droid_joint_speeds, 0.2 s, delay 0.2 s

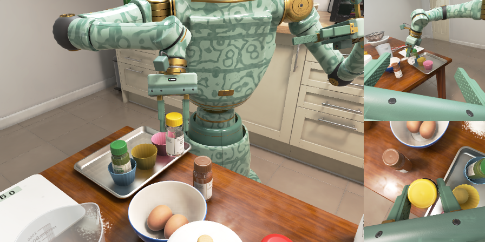R joints 102 53 -88 121 -149 100 44, 555 -229 143, 47 -5 -88, -10 -99 0, 42. L joints 26 37 12 134 -88 85 -80, 397 157 291, 12 -99 -7, -93 -8 -36, 110. Torso joints 204. Camera 1115 -266 470, -87 9 -49, 11 99 -3

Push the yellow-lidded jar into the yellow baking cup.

[0.08, 0.40, -0.02, 0.54, -0.13, 0.42, 0.32, 0.71, 0.00, 0.00, 0.00, 0.00, 0.00, 0.00, 0.01, 0.00, 0.000]
